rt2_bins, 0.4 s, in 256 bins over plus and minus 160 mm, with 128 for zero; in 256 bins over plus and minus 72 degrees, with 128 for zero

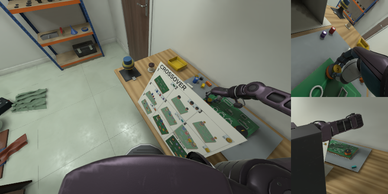R 424 -395 65, -1 0 -100, 76 65 -1, 18, tips 12 24 104, 21 54 106, 5 55 105, -8 33 50, -18 33 45. Base. Camera 119 -3 573, 54 0 -84, 0 -100 0

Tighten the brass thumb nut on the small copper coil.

0 128 128 128 128 128 81 243 127 126 129 128 130 129 128 130 129 128 129 126 128 129 126 128 128 128
